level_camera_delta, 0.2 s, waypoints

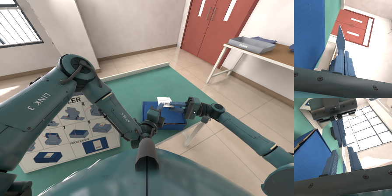R 124 395 324, -99 1 16, 1 -99 14, 25. L 72 395 325, 44 12 89, 0 -99 13, 0. Base. Head 0 46. Camera 561, 0 72 70, 100 0 0

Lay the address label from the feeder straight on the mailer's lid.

R523500496 L500500500500500500500 B500500500
